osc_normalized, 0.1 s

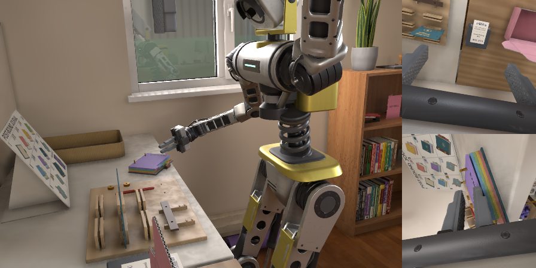R 312 -498 47, 91 35 -24, -23 -8 -97, 14. L 391 266 526, 0 0 -100, 0 100 0, 110. Base. Camera 494 909 504, -24 -93 -27, -97 26 -4

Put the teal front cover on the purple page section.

[-0.031, -0.006, 0.084, 0.000, -0.007, 0.005, 0.75, 0.000, 0.000, 0.000, 0.000, 0.000, 0.000, -1.00, 0.000, 0.000, 0.000]
